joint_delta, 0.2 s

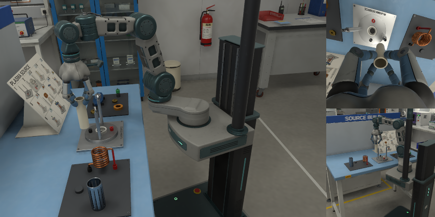R joints 45 -54 8 86 -1 86 -31, 534 -61 1093, 0 0 -100, 76 66 0, 33, tips 0 -26 156, 25 0 157, 0 26 157, -26 0 157. Torso joints 569. Base. Camera 601 934 1552, -34 -81 -47, -92 40 -3

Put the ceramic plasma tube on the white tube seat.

R551481435574483494486486t500510495i482500492m500483492r517500492 B500500500
